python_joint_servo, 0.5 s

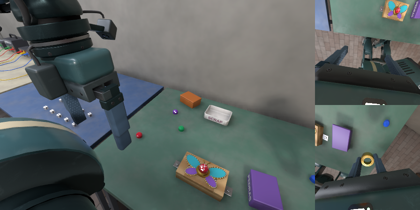R joints 101 38 -91 103 -80 94 -162, 443 -137 123, 0 1 -100, 74 -67 0, 36. L joints 30 115 23 141 -30 95 -119, 175 248 256, 3 -11 -99, 8 -99 12, 110. Torso joints 262. Base. Camera 97 56 427, 63 52 -58, 64 -77 0
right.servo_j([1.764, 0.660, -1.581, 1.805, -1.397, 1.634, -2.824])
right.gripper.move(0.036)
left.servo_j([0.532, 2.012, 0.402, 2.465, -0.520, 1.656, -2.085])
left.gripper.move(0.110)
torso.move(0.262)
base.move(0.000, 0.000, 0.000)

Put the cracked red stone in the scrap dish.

right.servo_j([1.763, 0.660, -1.582, 1.805, -1.399, 1.633, -2.824])
right.gripper.move(0.026)
left.servo_j([0.774, 1.765, 0.041, 2.408, -0.667, 1.657, -1.991])
